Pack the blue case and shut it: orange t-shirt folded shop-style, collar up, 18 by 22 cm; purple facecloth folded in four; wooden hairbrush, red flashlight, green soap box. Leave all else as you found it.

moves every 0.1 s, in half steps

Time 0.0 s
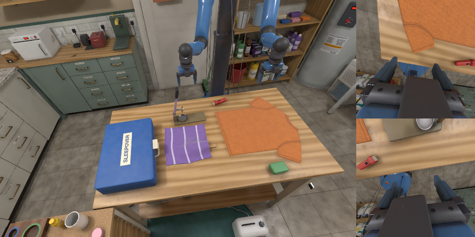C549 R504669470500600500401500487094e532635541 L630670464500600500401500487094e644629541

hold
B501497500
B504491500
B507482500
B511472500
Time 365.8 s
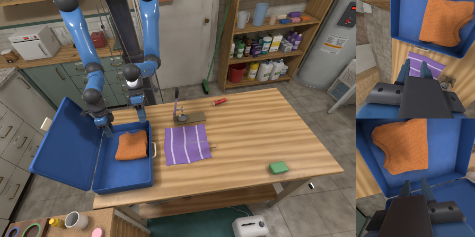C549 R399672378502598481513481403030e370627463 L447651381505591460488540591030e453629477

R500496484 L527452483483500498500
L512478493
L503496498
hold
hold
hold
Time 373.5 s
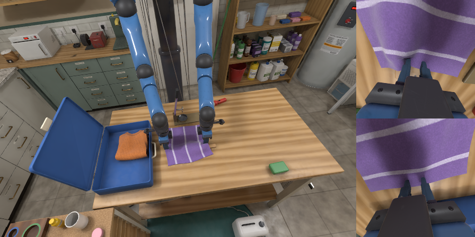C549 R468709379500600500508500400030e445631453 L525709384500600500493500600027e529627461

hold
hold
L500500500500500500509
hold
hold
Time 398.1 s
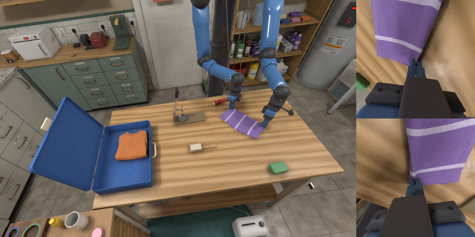C549 R577708447500600499435499424003e537655516 L616709405484597481563525573004e633643495

R499506503 L501500502495500503505
R499504503502500499504 L502500503496500505507
L504498503496500505500
R500500500 L504498503495500503510
R500500500502500499504 L502496499493500504500
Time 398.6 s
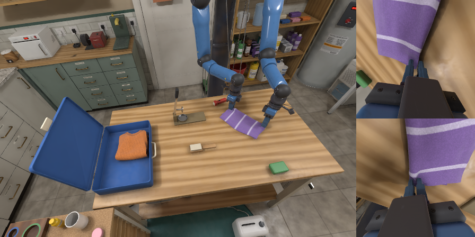C549 R577708447500600500435500424010e537655516 L617708405480595476562531572014e634645499

L500496500496500505500
L501498502
L500498500498500501500
L500500500
hold
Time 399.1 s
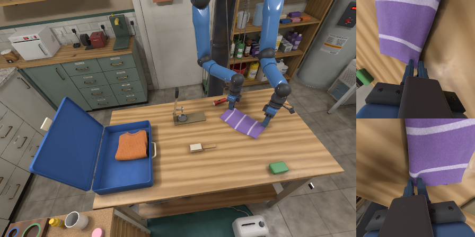C549 R577708447501600501435501424014e537655516 L617708405478594474561534571014e635646500

hold
R502488499499500503500 L506494506
R502476499499500503505 L510488513503498501505
R499470498494492501500 L510482517509490500500
R492468498492484502508 L510478522515484498509
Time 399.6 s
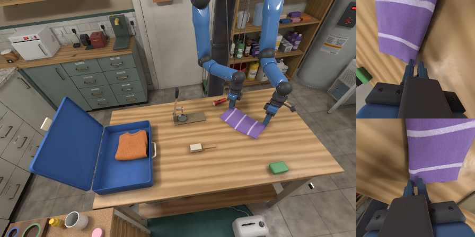C549 R577704446499600499437498422014e537655516 L619705408479595476559532574016e635647502

R481466495490478503500 L508470526518480499500
R471466489489474504508 L505464529521476500503
R460464486489474504500 L503460533522476499500
R455466486490476503500 L501458534520478498500
R472480491494486501500 L500472521513488499500
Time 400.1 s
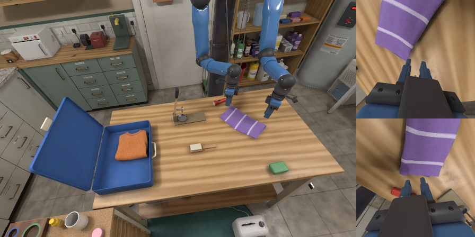C549 R568694444498599488457489411026e534656520 L620695416483598489542517589026e635647502

L499492507
R500500500
L500500500500500500500
hold
R498498497500498500500 L499500503500498500500
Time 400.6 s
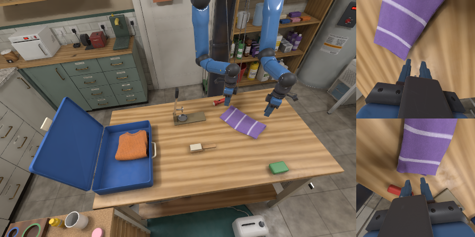C549 R567694443498599487458488410026e534656520 L620694417483598492540515590026e634647501

R495500480502486499500 L498500508502486499500
R494500460503474496500 L495498516503474498503
R495500450503470496500 L490500519505470497500
R498502451501470497503 L489500518503470498500
R501502453501470497500 L487500517503470498500
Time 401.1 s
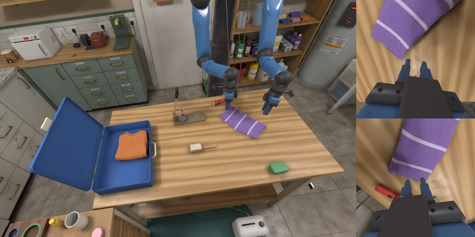C549 R566694433503599489479490403026e536654512 L618694421487599491520511597029e633648505

R501500458501470497500 L485500518503470498500
R502500460501470497500 L484500516503470498500
R505502460502470499500 L481500515503472498500
R509502463502470499500 L478502515503472498500
R510502465502470499500 L479502512503470501500
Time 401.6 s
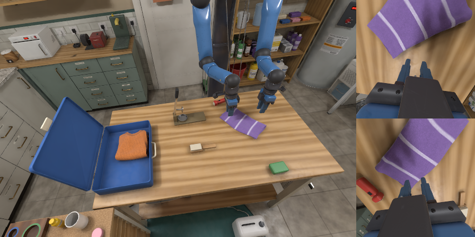C549 R567694422507599493508492401029e539651501 L613694425491599491492508599029e631650508

R510502469503470501500 L476502511504470503500
R512502473503470501500 L475502509504472503503
R513502474503470501500 L474504508503472501500
R514504476503470501500 L473506506501470502500
R515508478503472501500 L472508504502470503500
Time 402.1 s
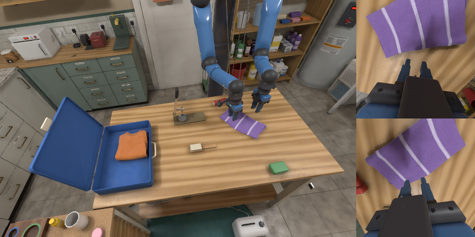C549 R570696414508600498536495407029e542647490 L606696427492599491463506593031e629650509

R516510480503472501503 L473510501504472503500
R516512484501472502500 L474512499504472503500
R515512487501472502500 L474514499502472503500
R515514489503472501500 L473514497502472503500
R516514491503472501500 L472514495501472502500
